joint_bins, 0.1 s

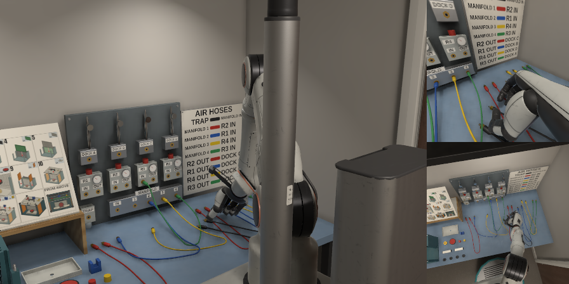R joints 34 37 117 -22 -30 73, 652 -273 32, 47 32 -82, 57 -82 1, 10, tips 24 44 155, 25 89 157, 9 62 105, -14 57 93, -30 56 85. Torso joints 579. Base. Camera -507 652 689, 75 -61 -25, -63 -77 -1

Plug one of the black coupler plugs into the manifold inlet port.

128 121 131 111 133 136 19 128 128 128 128 128 128 128 128 128 128 128 128 128 128 128 128 128 128 128
